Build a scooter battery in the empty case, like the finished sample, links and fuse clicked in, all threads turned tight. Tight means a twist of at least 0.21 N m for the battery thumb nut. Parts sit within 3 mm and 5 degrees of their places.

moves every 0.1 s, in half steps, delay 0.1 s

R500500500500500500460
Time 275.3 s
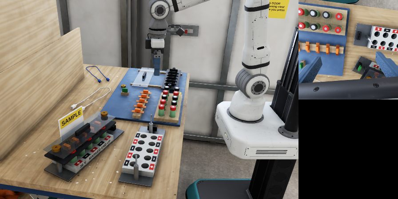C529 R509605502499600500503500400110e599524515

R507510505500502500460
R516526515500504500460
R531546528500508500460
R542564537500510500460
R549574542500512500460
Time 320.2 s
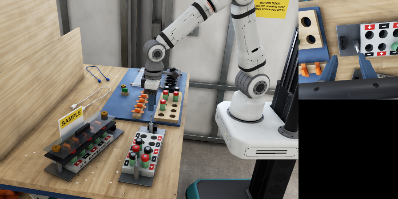C529 R506640487499600499481499402042e582529508

R533498598
R532500599503498500500
R532502596
R528514586
R524526570
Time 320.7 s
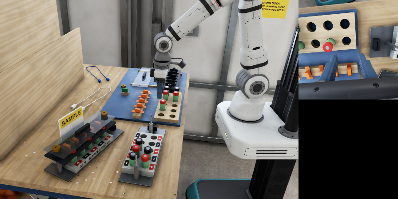C529 R515639514499600499482499402042e592526516

R514532544501500499500
R505528520
R500518506
hold
hold
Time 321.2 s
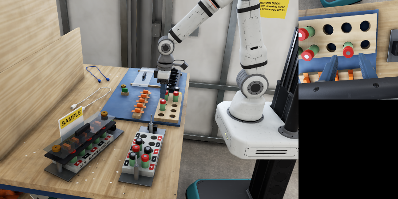C529 R519646524499600500482500402042e590526519

hold
R501514499
R501530499
R500540500
R500540500
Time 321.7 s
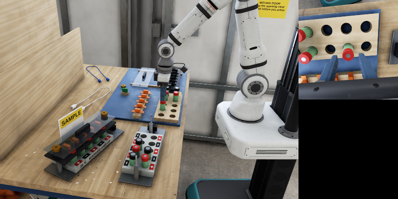C529 R519650524499600500482500402042e588527519

R500534500
R500524500
R501512501
R501504501
hold
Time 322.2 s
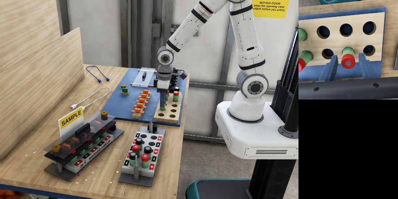C529 R519657525499600500482500402042e582529520

R500500500500500500460
R500500500500500500460
R500500500500500500460
hold
R500498500500500500467
hold
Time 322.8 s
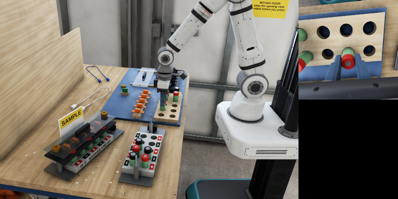C529 R519657525499600500482500402025e582529520

hold
hold
R500474500
R500448497
R500424492
R496414481
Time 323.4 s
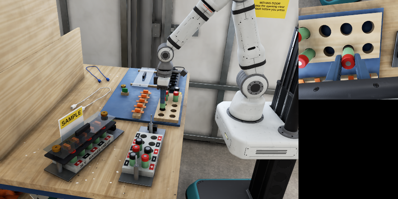C529 R519652524499600500482500402025e586527519

R490418457
R486432432
R481456409
R480476396
R480486390
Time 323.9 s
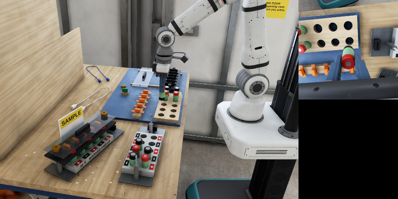C529 R516633510499600501482500402025e596525516

R479486389497502500500
R479486389
R479488389
R477488387
R476488389
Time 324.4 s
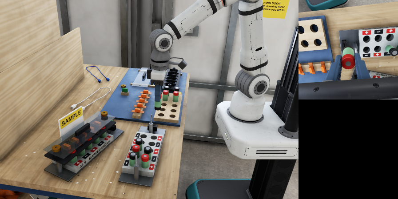C529 R511629480499600500481500402025e589527508

R479492389500502500500
R479502392
R481534406
R484566427
R490586457
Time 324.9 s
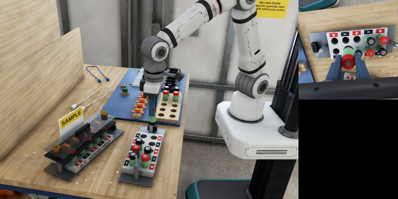C529 R505630452499600500480500402025e579533495

R496590484
R499572499
R500548503
R501524501
hold
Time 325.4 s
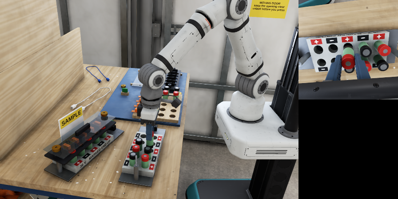C529 R504649446499600500480500402025e570539488

hold
hold
R500508500
R500518500
R500524500
R500524500
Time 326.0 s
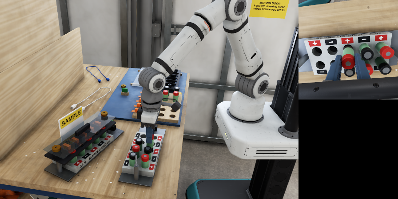C529 R504652446499600500480500402025e569540487

R501526501
R500524500
R500514500
hold
hold
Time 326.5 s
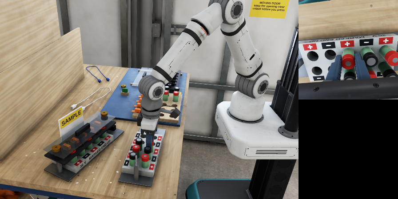C529 R504658446499600500480500402025e566542486

R500502500500500500510
R500502500500500500506
hold
R500500500
hold
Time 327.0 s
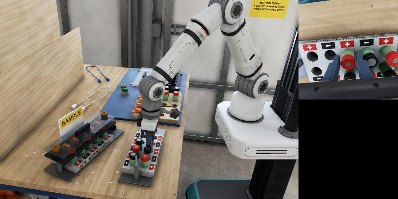C529 R504659446499600500480500402031e566542486

hold
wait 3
R501474501
R501448507500500500511
R506426527
R509422551
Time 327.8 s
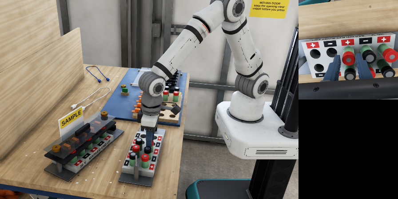C529 R504653447499600500480500402031e569540487

R515442578
R519472600
R520490610
R521498611
R521500611
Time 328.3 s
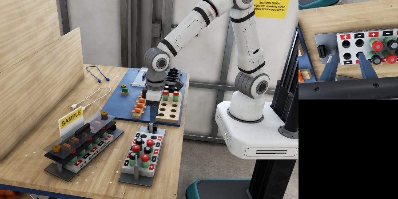C529 R508641468499600499480499402042e580531501

R521500611501498499500
R521500611
R521500611
R521500611
R520500613
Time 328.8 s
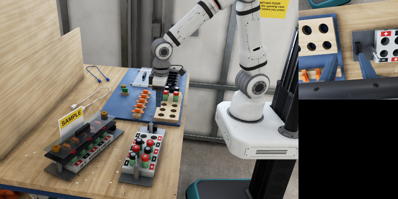C529 R514641498499600499481499402042e588527512

R520502613
R520500613
R521500611501498501500
R521502611
R520508604
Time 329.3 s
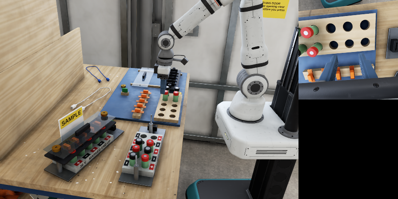C529 R519641528499600499482499402042e594525520

R516516591501500499500
R510522564
R504526537
R502518514
hold
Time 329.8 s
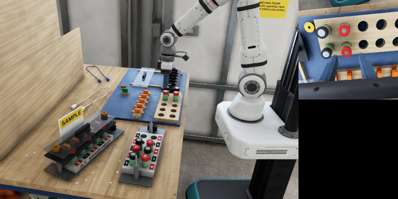C529 R523645549499600499482499402042e591526525

hold
hold
R499514501
R499530501
R500540500
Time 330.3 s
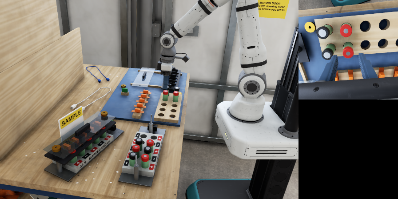C529 R523647549499600500482500402042e590527526

R500540500
R501534499
R500526500
R500514500
hold
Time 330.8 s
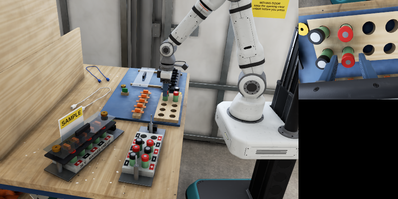C529 R523657549499600500482500402042e583529528

hold
R500498500500500500460
R500500500500500500460
R500500500500500500460
R500500500500500500462
hold
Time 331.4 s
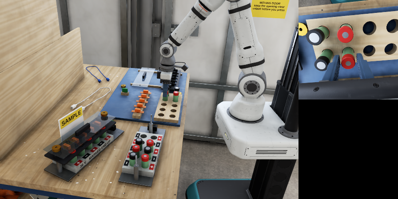C529 R523657549499600500482500402028e583529528

hold
hold
hold
R499474499
R499448496
R496428481
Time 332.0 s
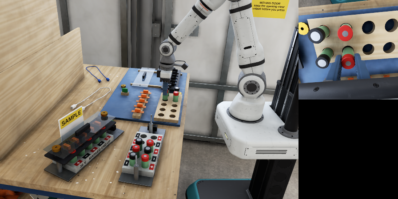C529 R523654549499600500482500402025e584529528

R490422463
R480432437
R474450415
R468470401
R469480395
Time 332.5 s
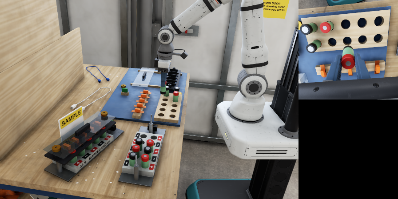C529 R518637534499600501482500402025e595525521

R467484394
R467484394499502501500
R467484394
R469484393
R467484394
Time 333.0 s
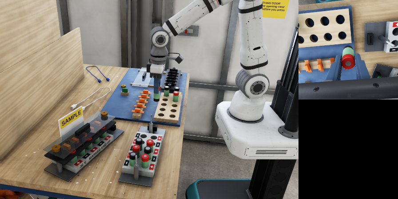C529 R510632505499600501481500402025e591526515

R467484394
R467484394
R467486394
R467490394499502499500
R467500397
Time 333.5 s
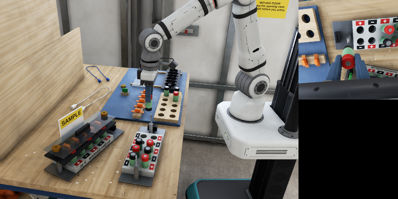C529 R501628477499600500481500402025e583529506

R472532411
R480564431
R486584461
R495588486
R500570500
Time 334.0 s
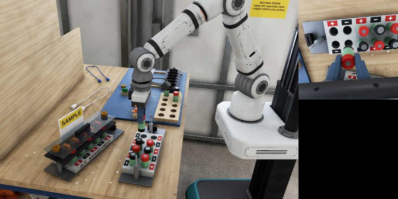C529 R495641459500600500481500402025e570537495

R501546501
R500522500
hold
hold
hold
R501508501
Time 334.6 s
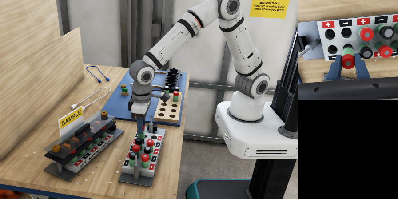C529 R495650459499600500480499402025e566540493

R501518501
R500524500
R500524500
R500526500
R501524501
